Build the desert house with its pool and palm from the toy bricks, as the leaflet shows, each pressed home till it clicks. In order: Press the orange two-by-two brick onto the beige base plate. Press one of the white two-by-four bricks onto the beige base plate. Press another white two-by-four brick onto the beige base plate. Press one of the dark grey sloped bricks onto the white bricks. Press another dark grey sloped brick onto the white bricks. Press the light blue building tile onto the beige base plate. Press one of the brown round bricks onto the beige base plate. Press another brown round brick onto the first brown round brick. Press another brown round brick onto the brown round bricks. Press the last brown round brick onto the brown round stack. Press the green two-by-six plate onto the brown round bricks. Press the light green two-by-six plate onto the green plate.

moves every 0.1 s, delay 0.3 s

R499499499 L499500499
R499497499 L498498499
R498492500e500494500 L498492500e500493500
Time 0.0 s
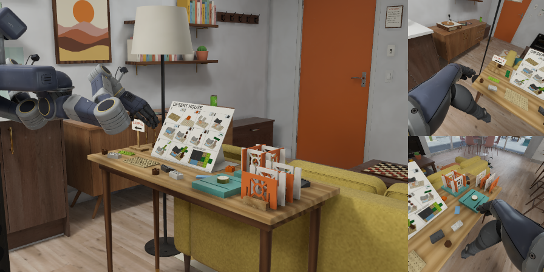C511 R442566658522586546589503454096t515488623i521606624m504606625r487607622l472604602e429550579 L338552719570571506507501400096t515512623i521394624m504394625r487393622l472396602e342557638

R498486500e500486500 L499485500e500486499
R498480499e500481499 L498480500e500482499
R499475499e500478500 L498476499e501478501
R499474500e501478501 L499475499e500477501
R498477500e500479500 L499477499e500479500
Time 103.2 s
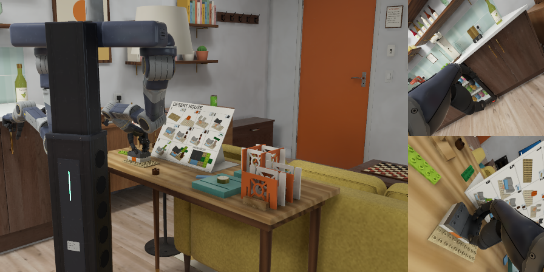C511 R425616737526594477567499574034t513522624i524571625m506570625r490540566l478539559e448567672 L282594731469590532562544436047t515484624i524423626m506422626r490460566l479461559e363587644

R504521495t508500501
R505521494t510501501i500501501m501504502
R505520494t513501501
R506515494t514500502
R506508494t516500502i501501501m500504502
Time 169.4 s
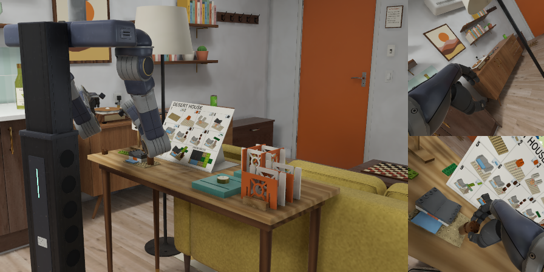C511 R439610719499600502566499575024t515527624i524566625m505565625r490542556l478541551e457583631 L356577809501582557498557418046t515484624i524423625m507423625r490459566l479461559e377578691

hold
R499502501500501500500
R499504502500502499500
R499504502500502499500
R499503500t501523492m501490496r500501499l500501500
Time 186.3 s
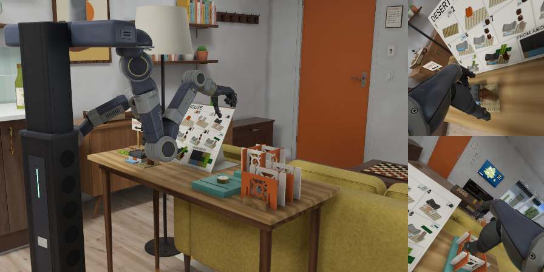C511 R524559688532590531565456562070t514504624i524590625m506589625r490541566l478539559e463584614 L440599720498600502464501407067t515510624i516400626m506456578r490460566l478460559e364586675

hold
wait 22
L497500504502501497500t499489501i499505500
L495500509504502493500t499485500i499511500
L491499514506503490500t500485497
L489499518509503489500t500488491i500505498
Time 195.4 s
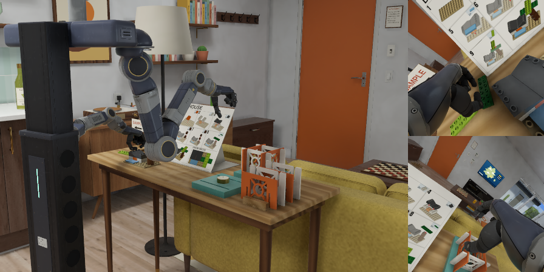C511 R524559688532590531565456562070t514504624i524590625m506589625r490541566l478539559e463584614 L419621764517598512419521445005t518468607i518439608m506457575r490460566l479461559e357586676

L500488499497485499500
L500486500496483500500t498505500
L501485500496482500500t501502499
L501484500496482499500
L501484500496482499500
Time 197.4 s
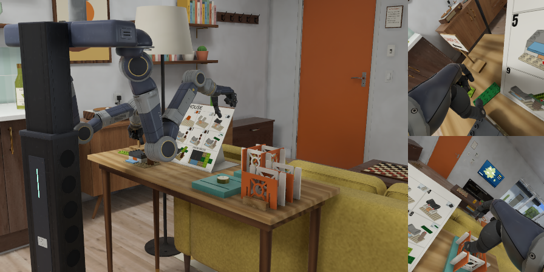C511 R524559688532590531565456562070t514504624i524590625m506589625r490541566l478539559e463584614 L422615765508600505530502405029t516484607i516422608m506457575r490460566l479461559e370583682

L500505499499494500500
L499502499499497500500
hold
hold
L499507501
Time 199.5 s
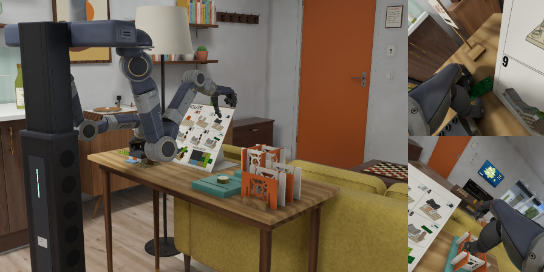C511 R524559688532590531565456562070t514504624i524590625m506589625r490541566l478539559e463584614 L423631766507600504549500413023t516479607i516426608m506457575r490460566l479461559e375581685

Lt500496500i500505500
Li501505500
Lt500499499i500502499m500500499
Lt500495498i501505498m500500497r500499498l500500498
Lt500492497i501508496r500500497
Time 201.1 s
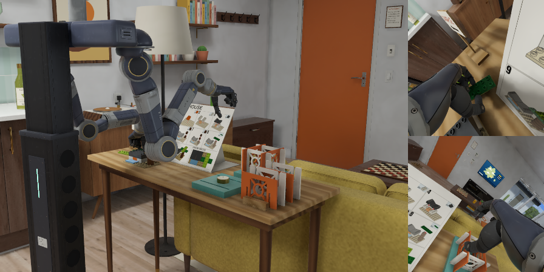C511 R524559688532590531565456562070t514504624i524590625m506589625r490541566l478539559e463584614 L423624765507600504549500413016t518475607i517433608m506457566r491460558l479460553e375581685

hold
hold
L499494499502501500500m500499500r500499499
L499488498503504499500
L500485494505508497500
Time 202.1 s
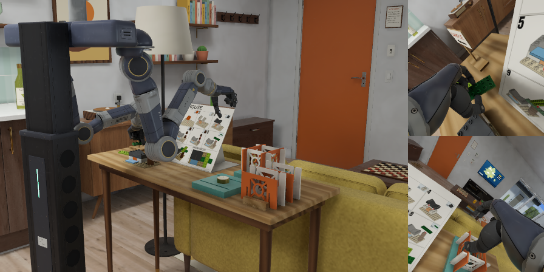C511 R524559688532590531565456562070t514504624i524590625m506589625r490541566l478539559e463584614 L424614763512599512537506407016t517475607i517433608m506455563r490458556l478458551e371583681

L505489478509515498500
L507489477508516498500
L507489477506517499500
L507490476505517500500
L508491475503517502500
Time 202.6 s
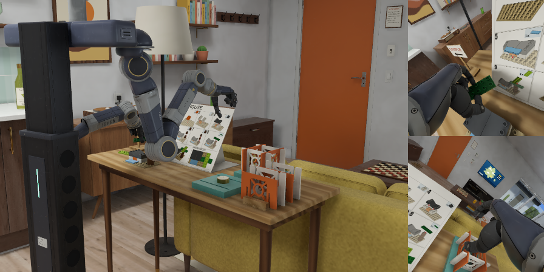C511 R524559688532590531565456562070t515504624i524590625m506589625r490541566l478539559e463584614 L427607753522595523510521403016t517475607i517433608m506455563r490458556l478458551e359587670

L508492475502517503500
L508493476500517504500
L508494477498517505500
L509495478496517506500
L509496479495516507500
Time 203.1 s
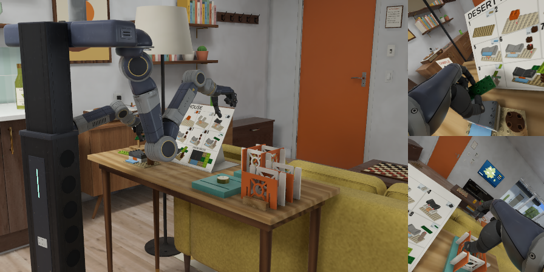C511 R524559688532590531565456562070t514504624i524590625m506589625r490541566l478539559e463584614 L432602739527594521478527406016t517475607i517433608m506455563r490458556l478458551e350587663

L508497480494515507500
L508498480493515507500
L507500481492515507500
L507503483492514507500
L505508488493512506500
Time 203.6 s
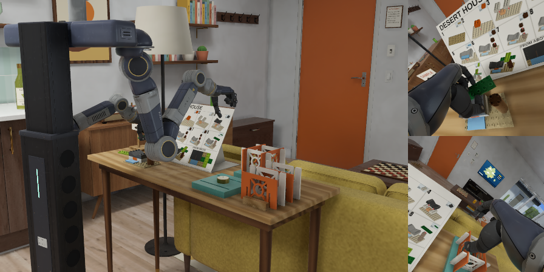C511 R524559688532590531565456562070t514504624i524590625m506589625r490541566l478539559e463584614 L437600727519598506448515416016t517475607i517433608m506455563r490458556l478458551e352587664

L503512493495509504500
L500512497497504502500
L499511499499501501500
L499507499
hold
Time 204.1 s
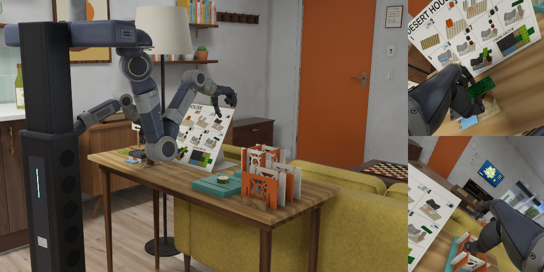C511 R524559688532590531565456562070t515504624i524590625m506589625r490541566l478539559e463584614 L440604720508599491430499429016t517475607i517433608m506455563r490458556l478458551e357587669

hold
hold
L498501500500500499500
L498503500
L498504500501500499500
L499504499
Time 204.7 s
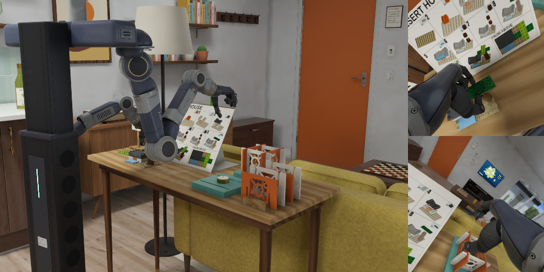C511 R524559688532590531565456562070t514504624i524590625m506589625r490541566l478539559e463584614 L440607720508599491430499429016t517475607i517433608m506455563r490458556l478458551e357587669

L499504499
L499503499
L499503500
L499503500
L499503499
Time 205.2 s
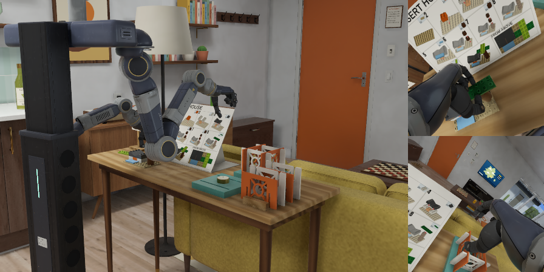C511 R524559688532590531565456562070t514504624i524590625m506589625r490541566l478539559e463584614 L439609720509599491430500429016t517475607i517433608m506455563r490458556l478458551e355587667

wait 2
L499501500t499497499i501505499
L499500500t500500501i500501500
Lt500502500i500499500
L499500499t500503501i500497500
L499499499t499504500i499496500
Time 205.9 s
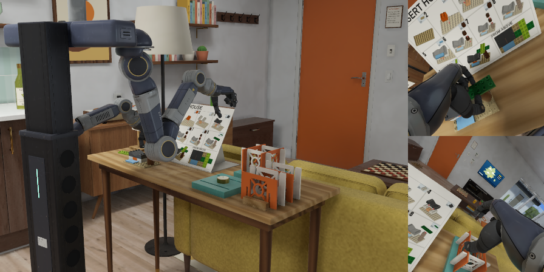C511 R524559688532590531565456562070t514504624i524590625m506589625r490541566l478539559e463584614 L439609720509599491430500429016t517475606i517433608m506455563r490458556l478458551e355587667

L499496499t500500499i500499500
L499485500t499507500i499492499m500501503r500501502l500501502
L500476500t498512509i498485512m500500506r500501504
L503479504501499499500t498516516i498484518m500500506r500501503l501502505
L507487507503499499500t500512515m500500506r500501506l500501504
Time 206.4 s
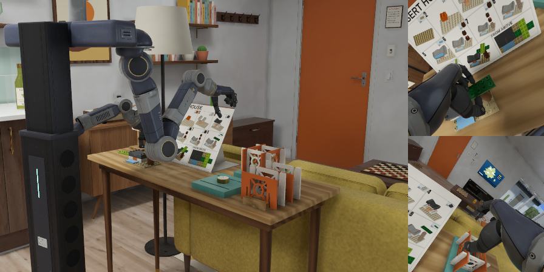C511 R524559688532590531565456562070t514504624i524590625m506589625r490541566l478539559e463584614 L439609720508599491430500429022t517479607i517429608m506455563r490458556l478458551e355587667

L509493509504499499500t501506508m500501505l500500503
L510496510505499499500t501503503i500498501m500501504r500500504l500500503
L510498510505499499500t501501501r500500502
L508499509504499499500r500500502
L505500505503499499500t498501500m500500501
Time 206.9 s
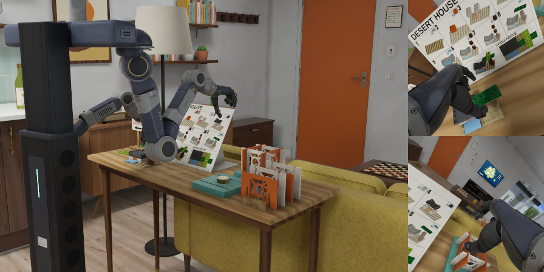C511 R524559688532590531565456562070t514504624i524590625m506589625r490541566l478539559e463584614 L442600723510599495431503428048t516496624i515412625m506456572r490460563l478460557e359587671

L502502503l501500501
L500504501
L500505500
L499505499
L499506499t500499500
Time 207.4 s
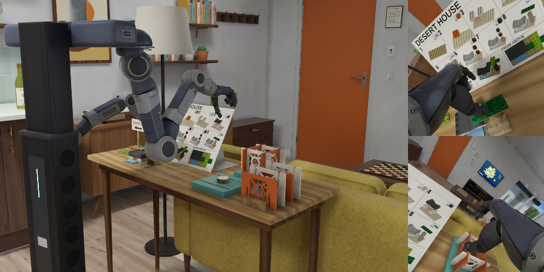C511 R524559688532590531565456562070t514504624i524590625m506589625r490541566l478539559e463584614 L446600727511599501432508427050t515497625i514410626m506456574r490460566l478461559e362586673

L498508499
L498508499
L498510499
L498512499t501498500
L498513499t500498500
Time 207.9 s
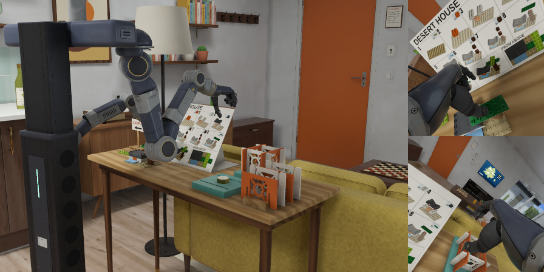C511 R524559688532590531565456562070t514504624i524590625m506589625r490541566l478539559e463584614 L447602728511599501432509427051t515499624i514410626m506456574r490460566l479461560e361586673

L498514499
L498515498t501497500
L497514498
L497511498t501496501
L498507499
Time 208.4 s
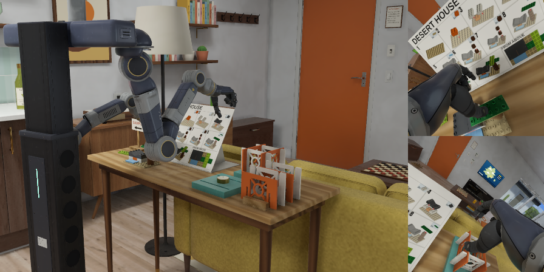C511 R523559688532590531565456562070t514504624i524590625m506589625r490541566l478539559e463584614 L447602728511599500432508427051t515499624i514410626m506456574r490460566l479461560e362586673

L499504499
L499502499
L498499499
L498495499
L499489499
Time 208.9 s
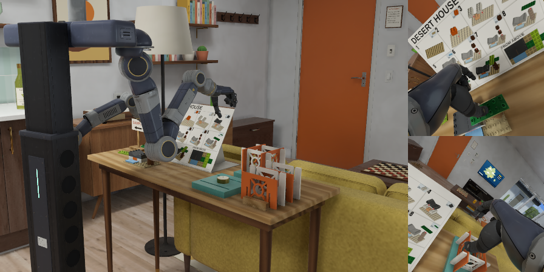C511 R524559688532590531565456562070t515504624i524590625m506589625r490541566l478539559e463584614 L447602728510599500432507427050t515498624i514410626m506456574r490460566l479461560e362586673

L499486499t500501500
L499490499501500499500t499502500
hold
L499499499
hold
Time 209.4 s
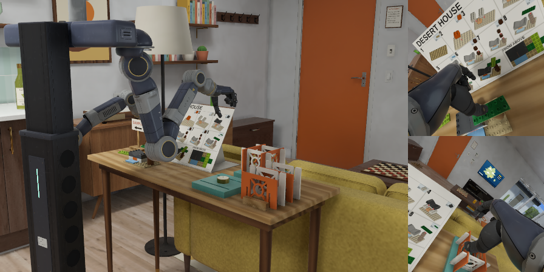C511 R524559688532590531565456562070t515504624i524590625m506589625r490541566l478539559e463584614 L446598728511599501432508427047t516495625i514410626m506456574r490460566l479461560e362586674

L499498500
L498492500501500499500
L496487502502500497500t500499499i500502497
L488489510506499494500t501495495i501511484
L480496518510498490500t501489487i501512483
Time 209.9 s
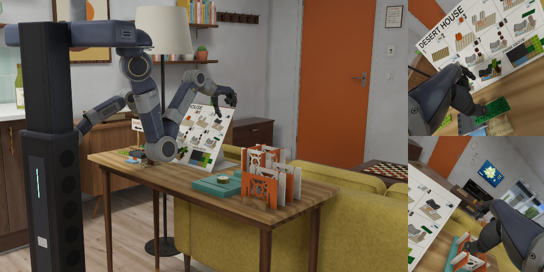C511 R524559688532590531565456562070t514504624i524590625m506589625r490541566l478539559e463584614 L446597728512599502432509427049t515497625i514410626m506456574r490460566l479461560e362586674

L474503523512497488500t501489484i502508487
L471508525514497489500i501502495
L468512529515497491500t500497494i500501499
L466515532515497493500t499499499i500502499m500500499
L465518535512496496500t500499499i500501500m500500499
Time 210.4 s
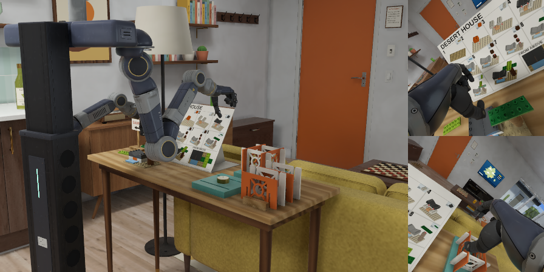C511 R524559688532590531565456562070t514504624i524590625m506589625r490541566l478539559e463584614 L438594737526595518437531428030t516485611i516423608m506456574r490460566l479461560e354587666

L465520536507496501500m500500501
L466521537500496505500i500499500m500500501
L468521536493497508500i500499500
L472520532488498510500
L477517528485498510500
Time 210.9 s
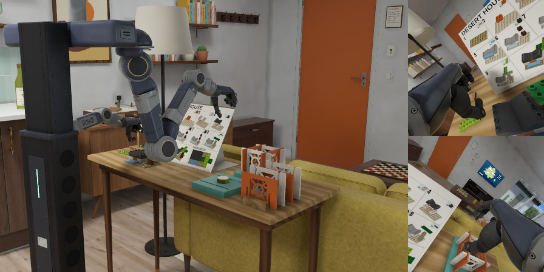C511 R524559688532590531565456562070t514504624i524590625m506589625r490541566l478539559e463584614 L420604756530588538444548433027t516483607i516424607m506456574r490460566l479461560e347586656

L480516524483498509500
L483515521483499508500
L486513517485499506500
L489511513487499505500
L493509508491500503500
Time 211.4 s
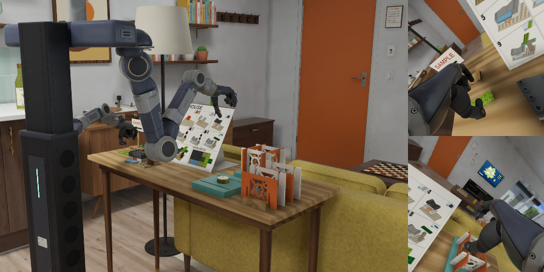C511 R524559688532590531565456562070t514504624i524590625m506589625r490541566l478539559e463584614 L406615771513598514441519422028t516483607i516424607m506456575r490460566l479461560e358587671

L495505505494500502500
L497502502
hold
hold
hold
